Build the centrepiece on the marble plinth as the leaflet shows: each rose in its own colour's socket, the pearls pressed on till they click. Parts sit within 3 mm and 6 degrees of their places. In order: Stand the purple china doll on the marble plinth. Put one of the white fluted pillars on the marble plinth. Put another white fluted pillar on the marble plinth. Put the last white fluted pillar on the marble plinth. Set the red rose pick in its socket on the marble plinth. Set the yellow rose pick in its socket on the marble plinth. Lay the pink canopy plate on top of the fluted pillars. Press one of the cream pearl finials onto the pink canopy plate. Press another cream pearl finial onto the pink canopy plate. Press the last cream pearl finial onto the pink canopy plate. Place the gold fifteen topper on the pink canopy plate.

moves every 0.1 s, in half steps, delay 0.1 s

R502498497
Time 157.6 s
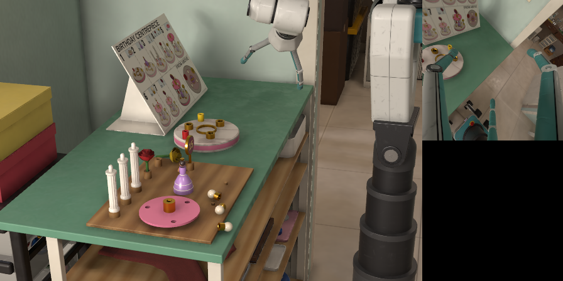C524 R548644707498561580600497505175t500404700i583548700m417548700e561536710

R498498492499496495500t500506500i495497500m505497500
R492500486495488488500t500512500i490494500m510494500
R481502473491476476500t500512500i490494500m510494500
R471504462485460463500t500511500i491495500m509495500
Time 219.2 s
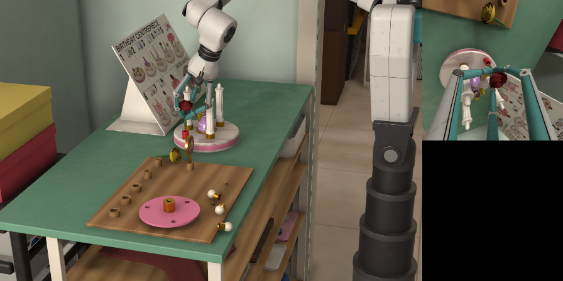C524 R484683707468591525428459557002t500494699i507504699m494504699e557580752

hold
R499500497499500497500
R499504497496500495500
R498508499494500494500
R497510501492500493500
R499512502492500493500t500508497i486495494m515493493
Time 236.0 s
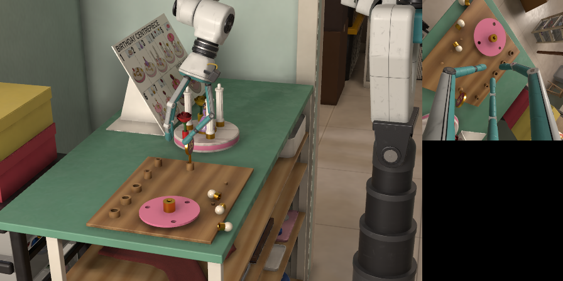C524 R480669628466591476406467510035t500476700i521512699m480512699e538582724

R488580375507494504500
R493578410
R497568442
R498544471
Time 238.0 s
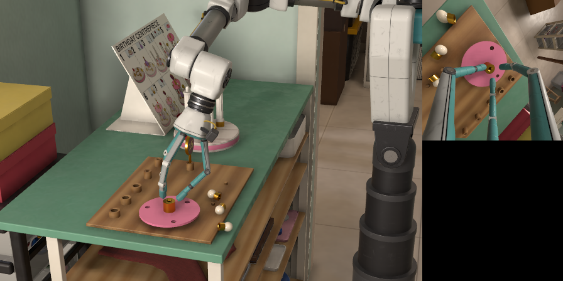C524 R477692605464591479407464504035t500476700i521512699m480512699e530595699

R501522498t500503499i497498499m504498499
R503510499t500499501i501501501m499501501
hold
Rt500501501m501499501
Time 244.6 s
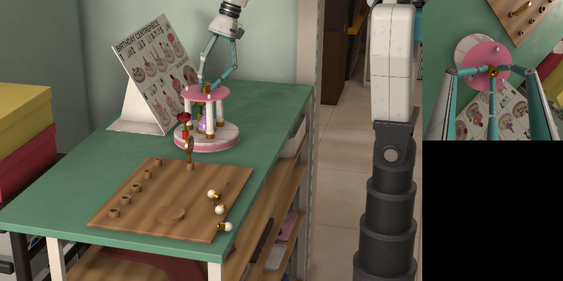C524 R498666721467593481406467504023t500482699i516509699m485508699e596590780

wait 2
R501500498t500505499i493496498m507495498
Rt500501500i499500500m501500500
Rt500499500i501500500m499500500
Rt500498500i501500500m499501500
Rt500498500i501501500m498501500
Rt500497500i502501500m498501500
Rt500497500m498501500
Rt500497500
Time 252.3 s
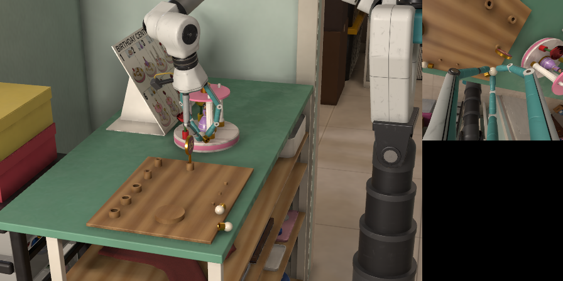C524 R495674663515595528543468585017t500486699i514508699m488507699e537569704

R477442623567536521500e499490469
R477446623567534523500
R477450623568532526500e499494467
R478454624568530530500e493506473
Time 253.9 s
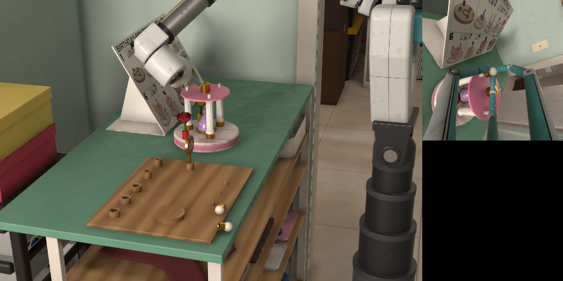C524 R484660723512537592588453507017t500486699i514508699m488507699e533579699

R501498498
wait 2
R502500497502500501500
R502502497503500502500
R502506497508500502500
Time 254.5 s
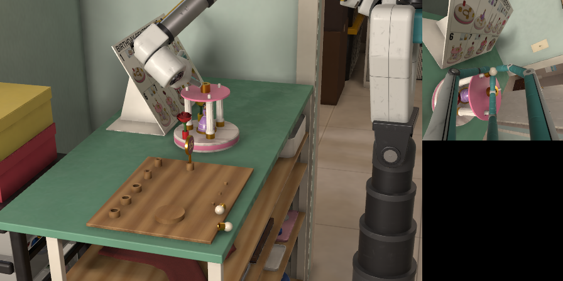C524 R484660723512537592588453507017t500486699i514508699m488507699e533579699

R502508497510500503500t500510497i485491494m515490494e492526490
R501508494510500503500e492528493
R501510494510500503500e493530496
R503510495510500503500e493530496
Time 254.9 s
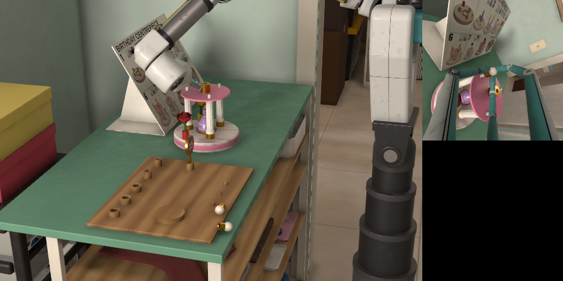C524 R484661723512533594589454505017t500486699i514508699m488507699e532582698

R502510497e494528499
R502512497
R502510497
R502510497
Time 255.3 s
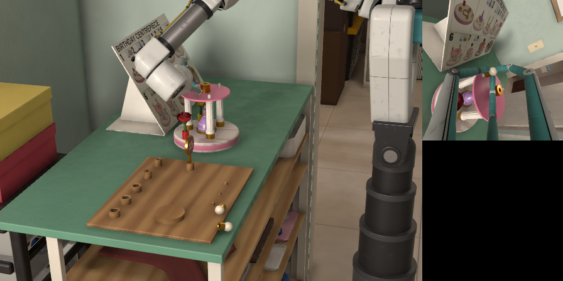C524 R484663723511530595589455503017t500486699i514508699m488507699e531585697

R502512497
R502510497
R501506498
hold
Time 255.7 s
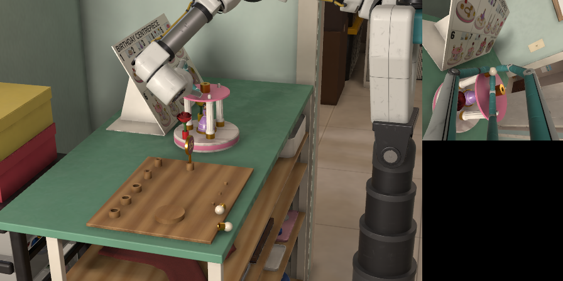C524 R484665723511529595589455503017t500486699i514508699m488507699e531587697

hold
R502504497t500512496i482491493m516489493
R502510497i481490492m517488492
R502514497
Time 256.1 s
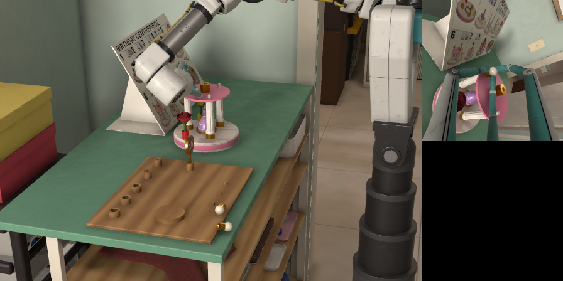C524 R484665723511529595590456503017t500486699i515507699m488507699e531587697

R500516496t500512496i480490492
R500516496t500513496i477489491m517485492
R500516496t500514495i474487489m517483491
Rm518482491
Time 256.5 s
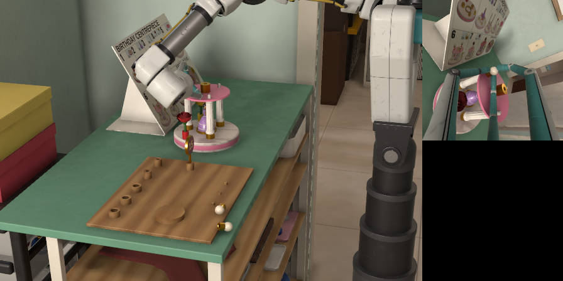C524 R484666723511528595590456503016t500488698i517509699m491509698e530589696

R502514497t500512496i474487490m517482491
hold
Rt500514495i475486490m519485491
hold
Rm518485491
hold
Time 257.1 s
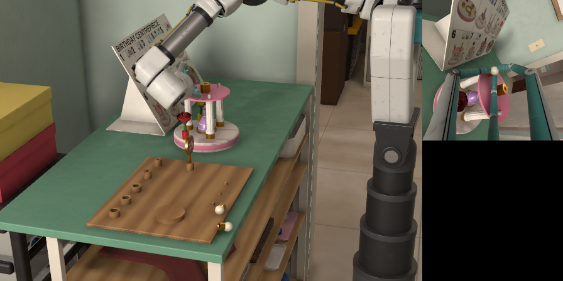C524 R484667723511528595590456503016t500489697i518510699m492510698e530589696

R502506497
R502500497t500510496i480489493m514487493
R502496497t500503499i493496498m505496498
R502496497t500499500i501500500m500501500
Rt500499500i502501500m499501500
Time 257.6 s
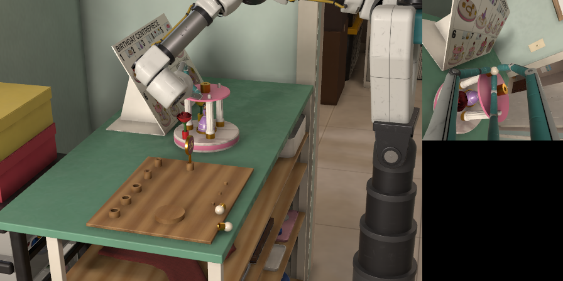C524 R484666723511529595590456503018t500488698i518510699m491510699e530589697

Rt500498500i502501500m499501500
Rt500498500i502501500m499501500
Rt500496500i503501500m497502500
Ri502501500
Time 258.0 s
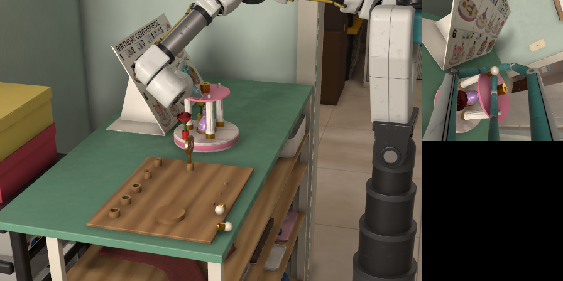C524 R484666723511529595589455503024t500485698i521512700m489512699e531588697

Rt500497500i499500500m497501500
Ri498499500m497500500
Ri498499500m497500500
Rm497500500
Rm496500500
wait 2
R500490479
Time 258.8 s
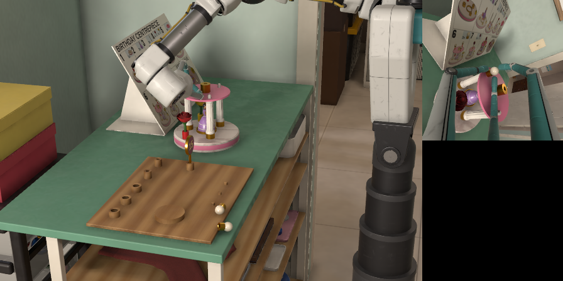C524 R484666723511530595589455503027t500482698i520511700m487514698e531588697

R499484458t500497502i498499500m494497502
R498478420495498497500t500500501i494497499m501494500
R502476390487496495500t500507498i487493495m511491496
R510484364473492487500t500499500i500501500m499500500
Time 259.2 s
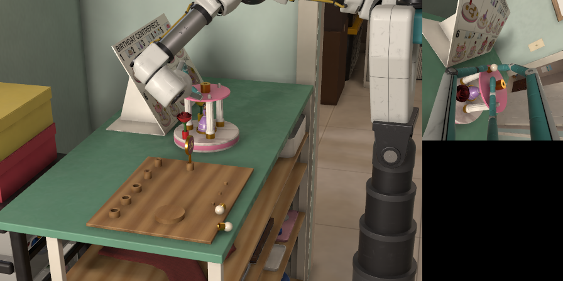C524 R483664713511532594589454505018t500483698i513508698m487508698e530587692

R521494353463490481500i505503502
R529506348454486475500t500494502
R533512345450484475500
R534516346447480476500
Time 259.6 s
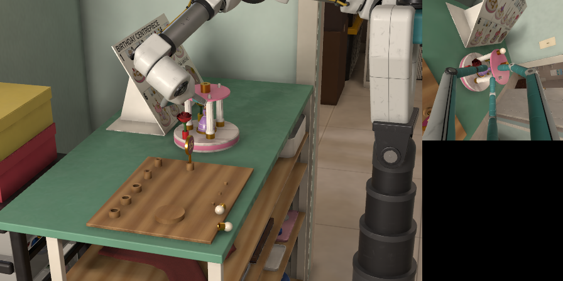C524 R486665692510548587583448520029t500479699i518510700m482510699e531586687

R536518347445478475500
R538522348444476477500
R539524351443474478500
R539528351444472481500
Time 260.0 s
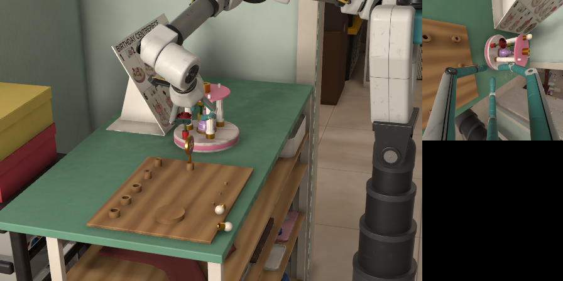C524 R491670667508571570572448545029t500479699i518511700m482510699e531585685

R538530353445468484500
R537532355444466486500
R538536356443466487500
R539540358443466490500
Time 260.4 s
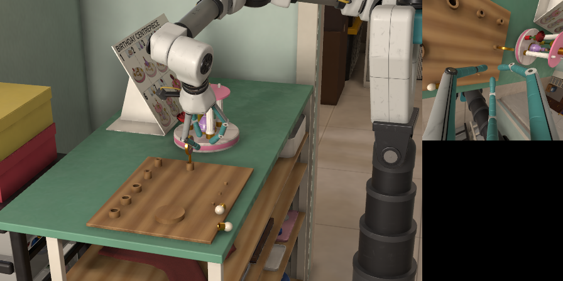C524 R498677638505590543555462574029t500479699i518510700m482510699e530589685

R539544358444464493500
R538548364446464496500
R536552375450466498500
R529550403461474500500
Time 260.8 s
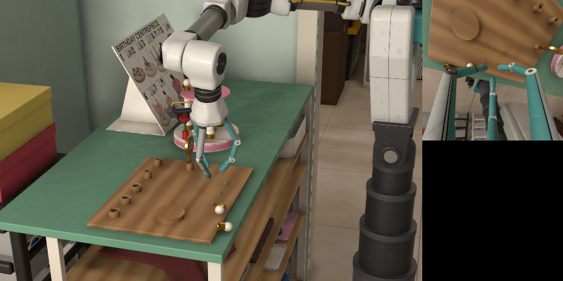C524 R502685617502598519540481590029t500479699i518510700m482510699e529595686

R521546433471482502500
R512532463483490502500
hold
R504504493
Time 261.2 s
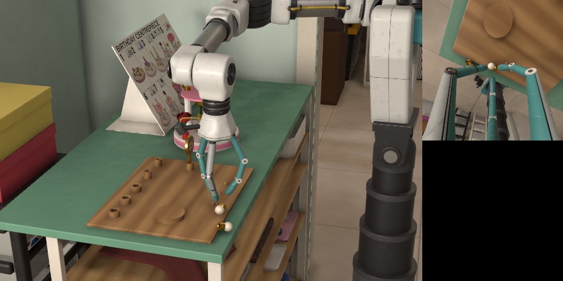C524 R505692606501600504531496595029t500479699i518510700m482510699e529603687

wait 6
R502500501
hold
hold
R502506501500510500500
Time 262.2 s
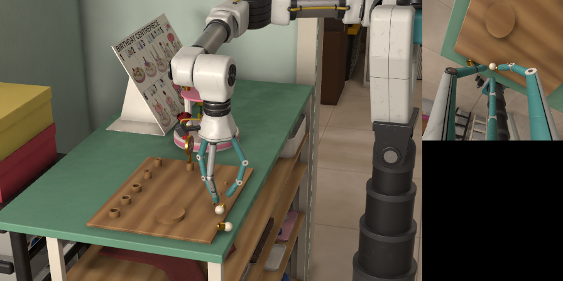C524 R506692606501600503530497595029t500479699i518510700m482510699e529603687

R502514501497520501500
R502530504497532501500
R502542504497534501500t500501500i499499500m501500500
R502546504497528501500
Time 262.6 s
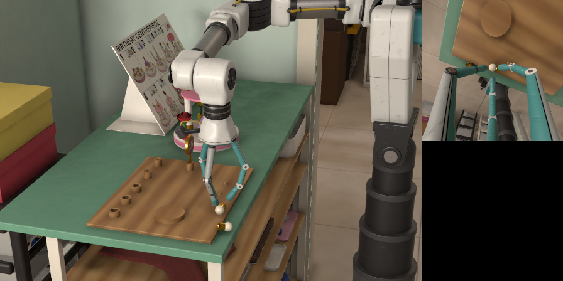C524 R506695606501600502541498591029t500479699i518510700m482510699e529604688

R502542501
R502528501
Ri501501500
hold
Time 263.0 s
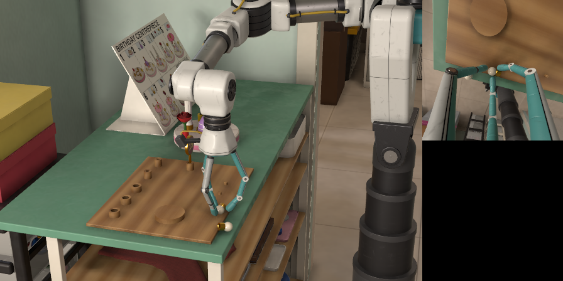C524 R506702606501600501549499587027t500480699i517510700m483510699e529608688

Rt500503500i497498500m502499500
Rt500505500i495497500m503498500
Rm503498500
Ri497498499
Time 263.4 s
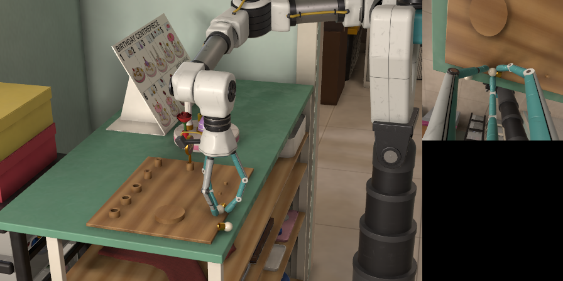C524 R506702606501600501549499587021t500484700i514508700m485509699e529609689

Rt500506497i491495496m508495497
Rt500511496i486492494m514492495
Rt500512496i486492494m515491494
Rt500511497
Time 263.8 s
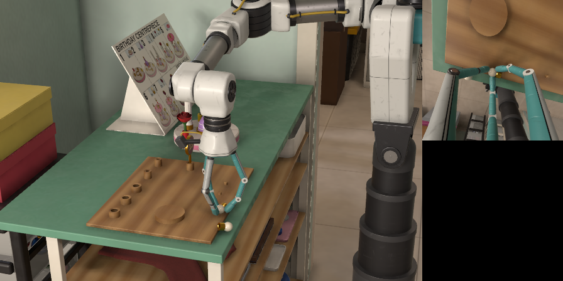C524 R506702606501600501549499587017t500485698i512507699m486508699e529609689

Rt500510497
hold
hold
R502482501
R502464508
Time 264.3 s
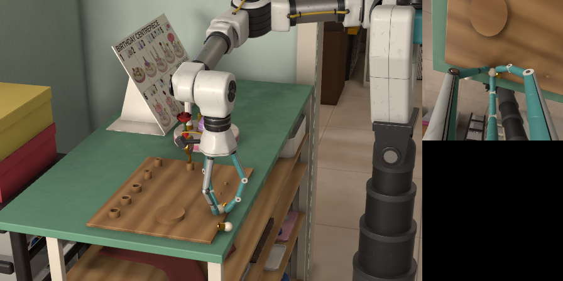C524 R506702606501600501549499587017t500486699i512507699m486508699e529609689

R503444534
R503432567499500502500
R503424601495500504500e513442616
R505422626491500507500
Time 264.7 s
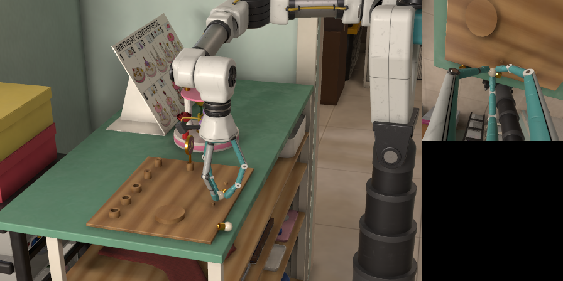C524 R506694612500600501550499587017t500486699i512507699m486508699e529604694

R506424640487502511500
R509428647483502513500
R509432651479502516500i488491495m515492494
R509434651477502516500
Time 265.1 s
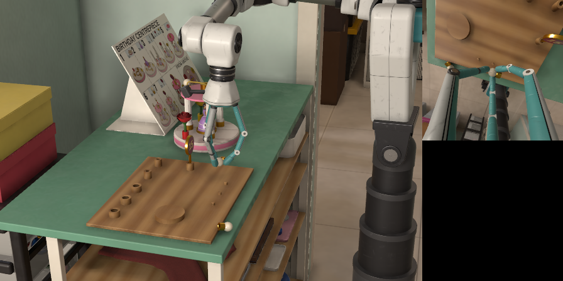C524 R506682634494600493550509586017t500486699i512507698m486508699e534595719

R511438652473504519500
R511440652469504521500
R512444653465504524500
R511448655462504526500
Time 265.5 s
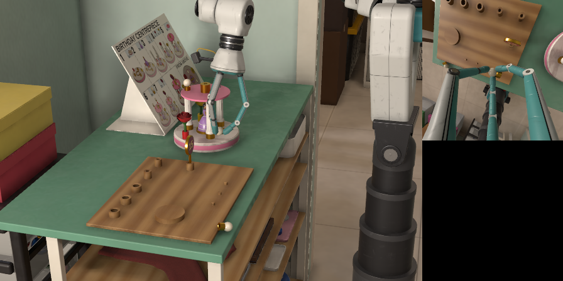C524 R506672658482596477549528582017t500486699i513507699m487508698e552594751

R512452658458504529500e724554652
R512456658454504531500
R512458658449504535500
R512464658448506537500
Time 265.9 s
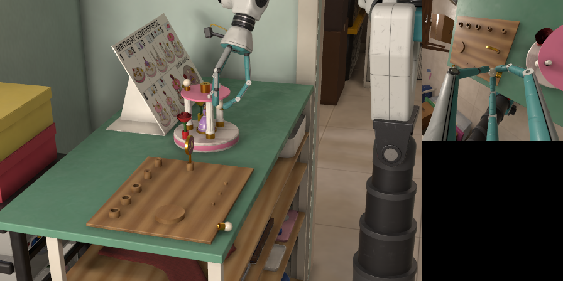C524 R507664682468584456544555571017t500486699i513507699m487508698e585602777

R509470656446506538500
R508476653445506539500i487493496
R505484646442506540500
R502492643442506540500
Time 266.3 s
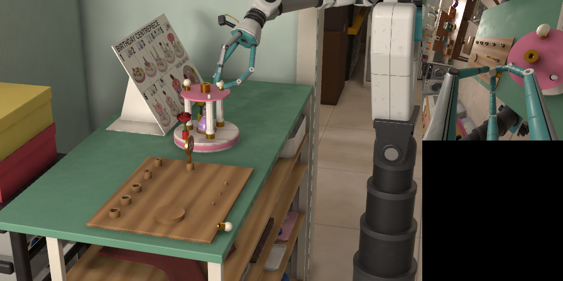C524 R508657707451555432530584546017t500486699i513507699m487508698e628615785

R500504634443506538500
R499516620447506536500
R498528594458506529500
R498534563469506521500e505530496
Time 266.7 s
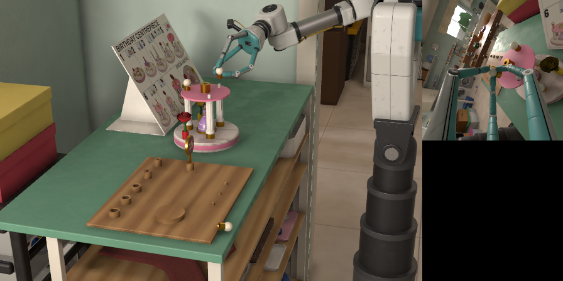C524 R508656724443527423515596522017t500486699i513507699m487508698e637619783

R499526534
R500514512491502507500i486492495m514490495
hold
hold
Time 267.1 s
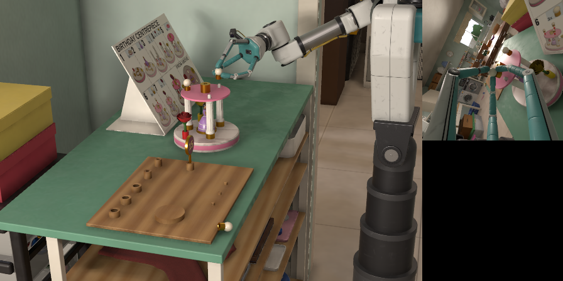C524 R508659731440515422509599512017t500486699i513507699m486508699e638623783

hold
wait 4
R501498494
hold
hold
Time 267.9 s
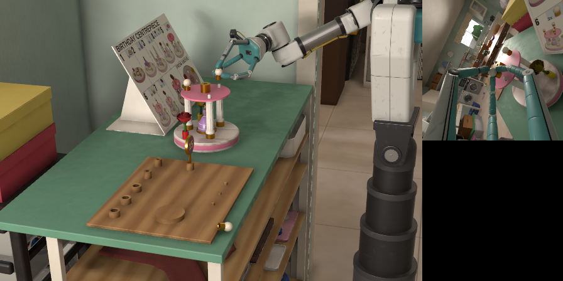C524 R508660731440514422509599511017t500486699i512507699m486508699e638623783

hold
hold
R500500496498500499500
R500504496
R500508496497500498500
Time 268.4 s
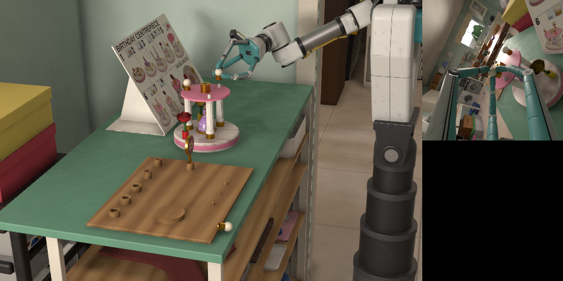C524 R508660730440514422509599511017t500486699i512507699m486508699e638623783

R502512497495500497500
R502512497
R502512497497500498500
R500512496
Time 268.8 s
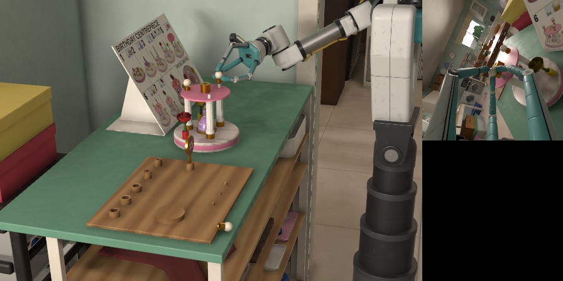C524 R508662730440513421510599508017t500486699i512507699m486508699e637624783

R500512496
R500512496
R501512498
R501510498i487492495m515492494
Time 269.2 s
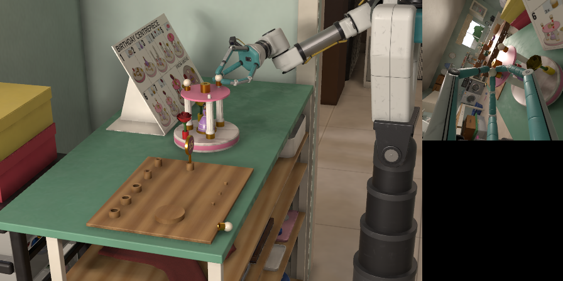C524 R508665730440513421511599508017t500485699i512507699m486508699e637625783

hold
hold
R502500497
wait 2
R500504496501500498500t500516494i480489491m521488490
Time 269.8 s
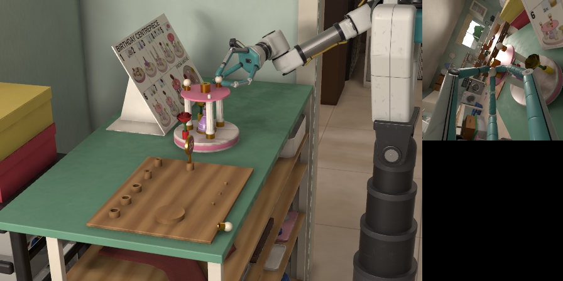C524 R508665730440513421510599508017t500485699i513506699m487507698e637626783

R499510497t500519493i477487490m524487489
R499514497m524487489
R501516498t500524491i473486487m528485487
R502516497t500526490i472486487m529486486
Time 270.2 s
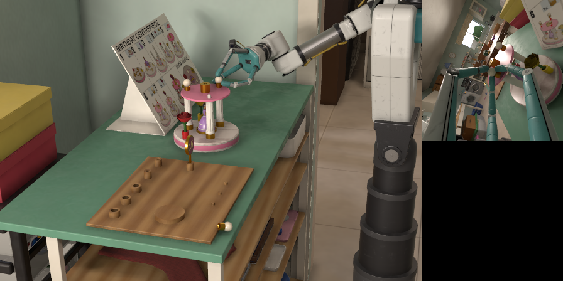C524 R508666730440513421511599508016t500483699i512504698m487505698e636626782

R502516497t500528489i471486486m531486485
Rt500529489i470486486m531486485
R502514497501500498500t500531488i468485484m533485484
Rt500532487i467485483m534485483
